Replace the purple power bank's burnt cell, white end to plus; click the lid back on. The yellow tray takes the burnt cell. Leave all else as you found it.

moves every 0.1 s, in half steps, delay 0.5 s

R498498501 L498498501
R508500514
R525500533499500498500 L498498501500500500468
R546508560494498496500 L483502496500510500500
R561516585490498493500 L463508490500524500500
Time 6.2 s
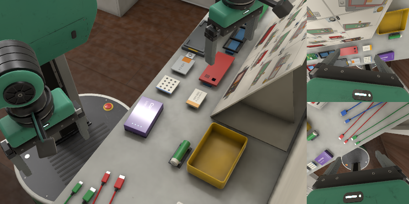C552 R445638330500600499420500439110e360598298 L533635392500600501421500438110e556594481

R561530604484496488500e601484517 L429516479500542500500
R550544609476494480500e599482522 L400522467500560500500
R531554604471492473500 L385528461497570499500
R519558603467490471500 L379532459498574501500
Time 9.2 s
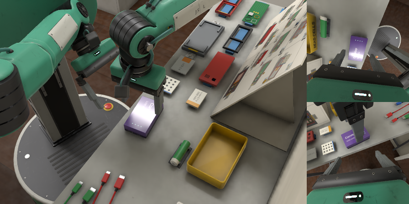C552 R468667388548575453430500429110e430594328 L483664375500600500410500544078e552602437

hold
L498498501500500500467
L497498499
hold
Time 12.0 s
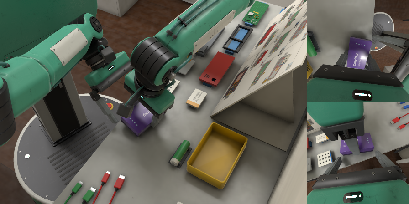C552 R477672380548574453431500428110e427595324 L484670374485598515430479568059e553609436

R498498501500500500473
hold
hold
hold
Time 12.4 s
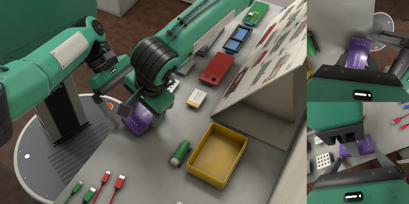C552 R477672379548574454431501428110e426596324 L484670374485598515430479568059e553609436

L498494501
L499488498
L501482497
L501478497
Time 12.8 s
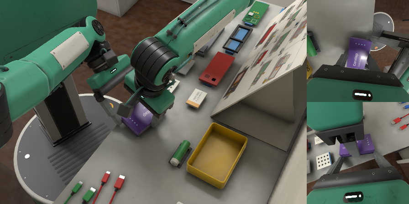C552 R477672379548575454430501428097e426596324 L484670375485598515430479568059e553609436

L500482500500500500500
L499482498
L501480497
L501476497
L501474497
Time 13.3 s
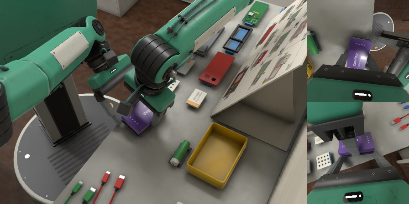C552 R477672379548575454431501428097e426596324 L484667374485598515430479568059e553608436

L501476497
L501484497
hold
hold
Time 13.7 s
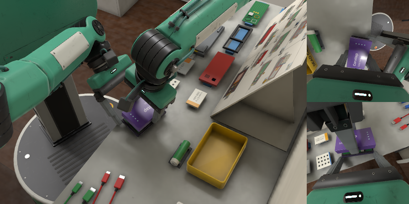C552 R477672379548575454431501428097e426596324 L485663374485598514430479568059e553606437

hold
hold
hold
L496500500
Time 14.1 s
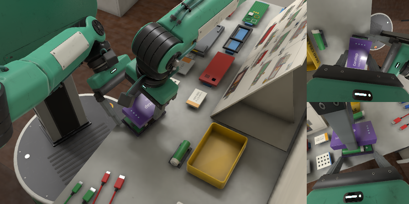C552 R477672379548575454431501428097e426596324 L485660373485598514430479568059e553605437

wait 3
R496500502508500508500 L513488514495500493500e504484520
R497500503516500517500 L530476528488500488500
R497500503524502524500 L550466544484500483500
R497502503527502527500 L562464556484500483500
R496506502529500531500 L571468563486500484500
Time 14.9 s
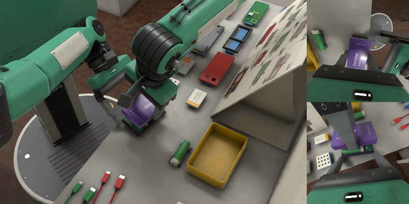C552 R477672379548575454431501428097e426596324 L485660373485598514430479568059e552605437

R498506501529500531500 L573474566491500489500e516500611
R497506499529500531500 L568480566495500493500e510506607
R496506500528500529500 L561486560e505512596
R496508500527500527500 L547492547e499508572
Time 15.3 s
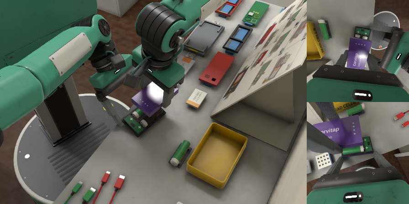C552 R477672380536587466430501429097e421597319 L495655381495600504428493570059e556601451

R498506501523500523512 L529496531e498508545
R497504499515500513500 L513496514
hold
L496498502
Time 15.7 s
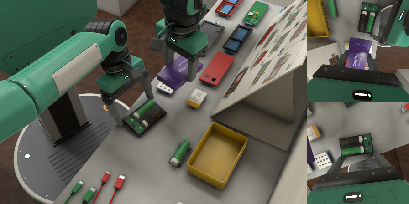C552 R477673380516597484430500428098e417602314 L509651395500600499428501570059e558602474

R498496501 L496498502
R503480497
R508462492501500502467
R516446482504500505500
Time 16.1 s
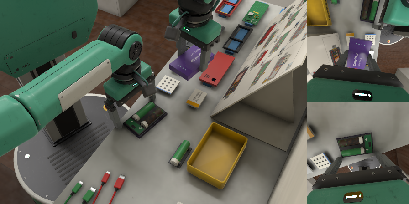C552 R477674380506600495430500428110e415606313 L514650398500600500428500570059e558603480

R522440475505500507500
R521450478507500506500
R515468485504500505500
R508484492503500503500
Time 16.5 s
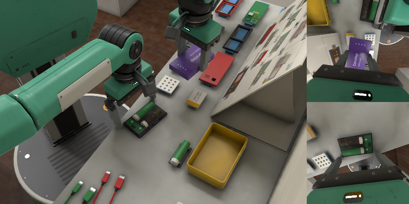C552 R478671379505600495430500428102e415605313 L514650399500600500428500570059e558603480

hold
hold
hold
hold
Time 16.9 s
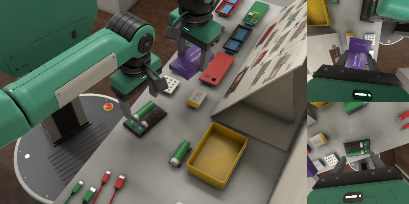C552 R482661375501600500430500428077e414602313 L514650399500600500428500570059e558603480

hold
L497496499
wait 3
R509510496
R518524492
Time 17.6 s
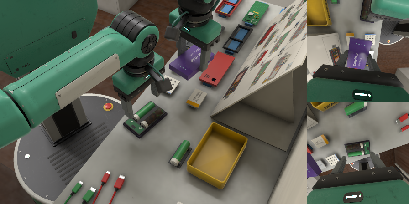C552 R483660375500600500430500428077e414602313 L514650399500600500428500570059e558603480

R520538491500502500500
R515540495
R508536499
R502528499
R497516499
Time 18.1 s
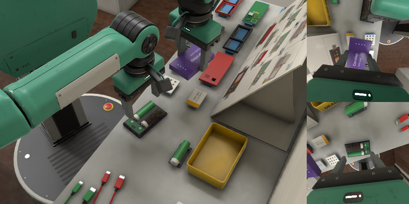C552 R484662374500600500430500428077e415603313 L514650398500600500428500570059e558603480

hold
hold
R496498502500500500481
hold
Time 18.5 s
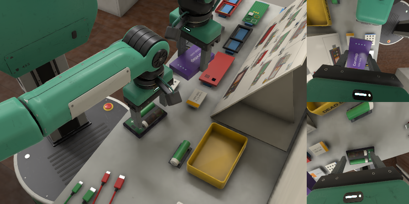C552 R487670373500600500430500429077e417608313 L514650398500600500428500570059e558603480

L498498501
hold
R498494501
R501480497500500500490
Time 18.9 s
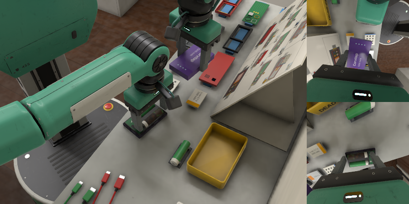C552 R487671373500600500430500429075e417608313 L514650398500600500428500570059e558603480

R506464493
R526446480
R546438465499496498500
R567452449499490498500
R578478439499486498500
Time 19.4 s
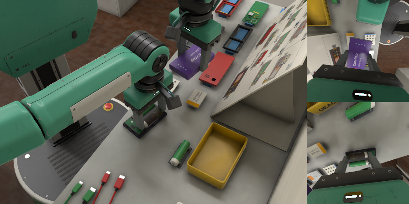C552 R487671373500600500430500429064e417607313 L514650399500600500428500570059e558603480

R585496434498484501500
R587498434497484499500
R584498437499484498500
R577500442499484498500
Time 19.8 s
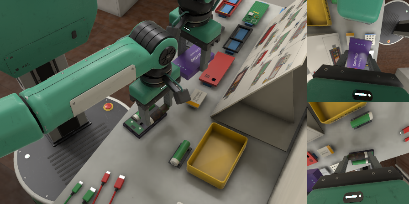C552 R494660367500600500431500428064e419603315 L514650399500600500428500570059e558603480

R560500454499488498500
R540500467498492496500
R519498483
R504498494497498499500
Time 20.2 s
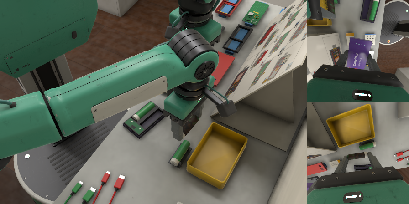C552 R512659354499600500440500420064e427605322 L514650398500600500428500570059e558603480

hold
R496498502
R496502502
R493514503
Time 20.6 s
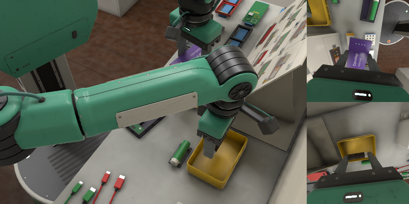C552 R524659345500600500446500416064e432607327 L514650399500600500428500570059e558603480

R491530504502500499500
R492542501
R494544501
R496538502
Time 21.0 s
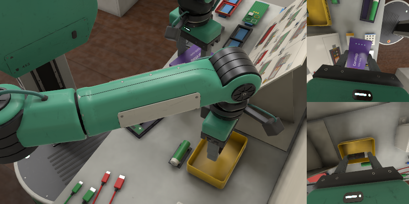C552 R524659345500600499446499416064e433607327 L514650399500600500428500570059e558603480

R498526501
R498512501
R496504502500500500511
hold
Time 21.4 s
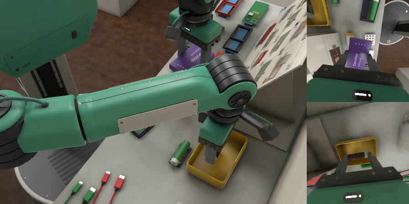C552 R523666345500600500446500416064e432611326 L514650398500600500428500570059e558603480

hold
hold
R498494501
R498474501
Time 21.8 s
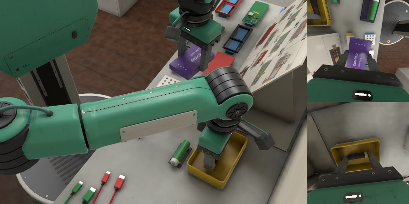C552 R523671345500600500446500416064e432613326 L514650399500600500428500570059e558603480

R494452501
R473438503500500500503
R450440507
R427464508e448474457
R414488509500502500500e442482453
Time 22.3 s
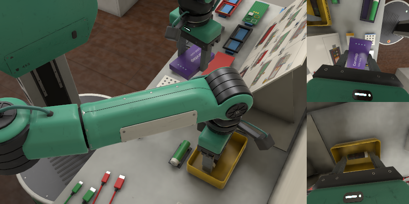C552 R523671345500600500446500416075e432612326 L514650398500600500428500570059e558603480

R425502509
R449504507
R474500505
hold
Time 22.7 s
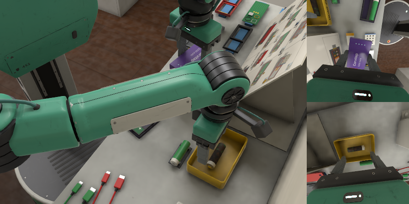C552 R517659346500600500446500416078e425606320 L514650399500600500428500570059e558602480

hold
hold
R497516499500498500500
R495532498
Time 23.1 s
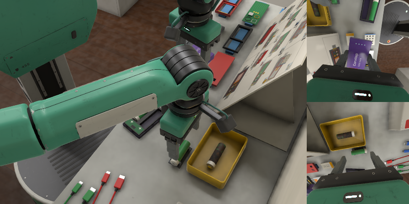C552 R504660348501600500446500416078e417604314 L514650398500600500428500570059e558603480

R495542498500498500500
R496540500500498500500
R496534500
R498526501
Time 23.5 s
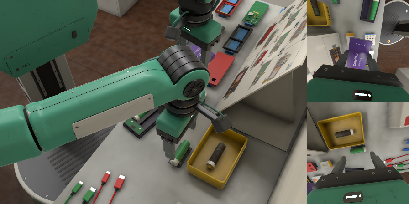C552 R503660348500600500446500416078e417605314 L514650399500600500428500570059e558603480

R498514501
hold
hold
R496498500500500500480
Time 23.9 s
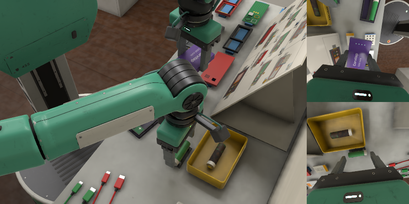C552 R503669348500600500447500415078e417610313 L514650398500600500428500570059e558603480

hold
hold
R498498501
R498488501
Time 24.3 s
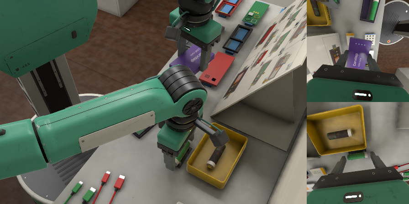C552 R503671348500600500447500415078e417611313 L514650399500600500428500570059e558603480

R498470501
R491456510500502500490
R479452531500508500500
R462464554500514500500
R451480572500518500500
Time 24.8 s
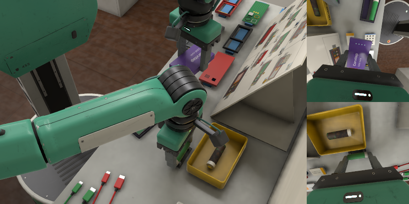C552 R503671348500600500447500415064e417610313 L514650399500600500428500570059e558603480

R445496579502520499500
R447500578502520499500
R455500568501518502500
R467500549501512502500
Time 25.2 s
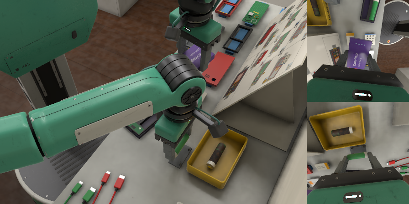C552 R501663352500600500444500417064e416606313 L514650398500600500428500570059e558603480

R480500529501506502500
hold
R495498504
hold
